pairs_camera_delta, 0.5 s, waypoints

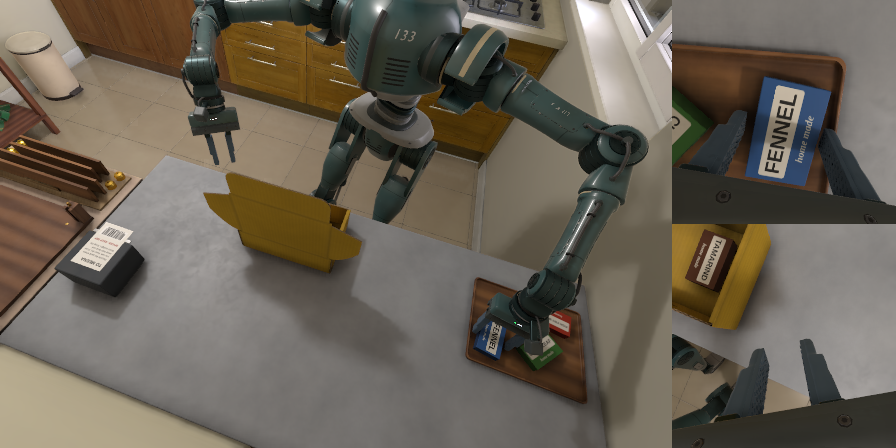R -292 -172 830, 6 84 54, -95 21 -23, 30. L 371 265 748, -17 67 72, -87 -44 21, 68. Base. Camera 762, 8 -55 -83

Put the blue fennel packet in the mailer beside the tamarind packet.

L: rotation rx=+0.1 ry=+0.0 rz=+0.0 grip=-9 | base forward=+0 left=+0 turn_left=+0.0
